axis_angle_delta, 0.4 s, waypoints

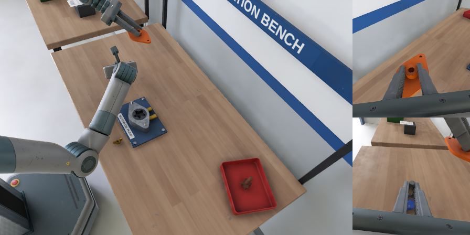R 632 146 97, 14 80 -59, 98 -18 0, 13. L 787 235 176, 64 -52 -57, -63 -78 0, 31. Camera 384 -684 910, 35 46 -82, 86 -51 8

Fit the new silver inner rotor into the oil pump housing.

right position: -0.5 -8.3 5.1; rotation: -0.08 0.04 -1.00 14.8; gripper: 0.0
left position: 0.0 0.0 0.1; rotation: 0.70 -0.69 0.19 0.1; gripper: 0.1
